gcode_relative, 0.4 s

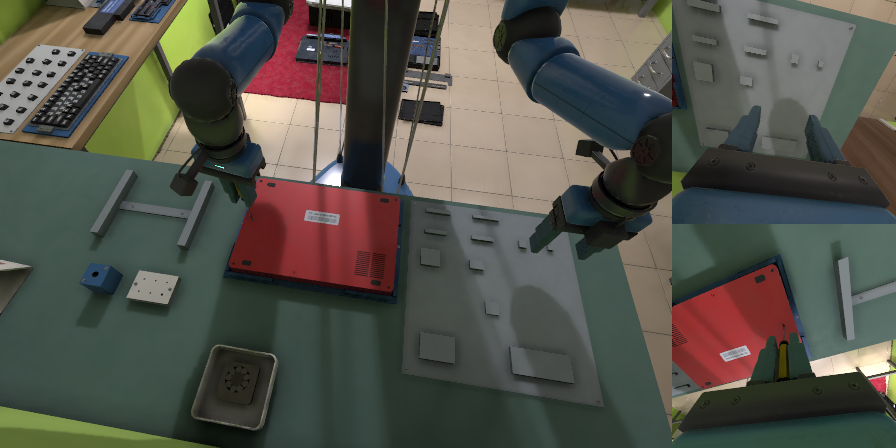R 450 -198 118, 0 1 -100, -16 -99 -1, 18. L 473 337 136, 0 0 -100, 0 100 0, 63. Base. Camera 789 14 633, -51 -7 -86, -16 99 2

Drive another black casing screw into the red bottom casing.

T1 G91 G1 X59.7 Y-71.1 Z0.4 A-0.1 B-0.2 C-13.7 S0.5
